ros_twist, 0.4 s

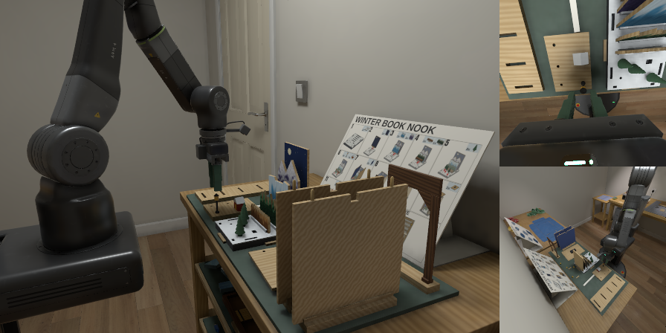R 390 97 103, 0 0 -100, -1 -100 0, 28. Base. Camera 143 -770 377, 36 90 -24, 92 -38 -3

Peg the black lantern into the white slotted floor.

twist: {linear: {x: 0.000, y: -0.001, z: -0.067}, angular: {x: 0.00, y: 0.00, z: 0.00}}
gripper: {position: 0.028}
cmd_vel: {linear: {x: 0.000, y: 0.000}, angular: {z: 0.000}}
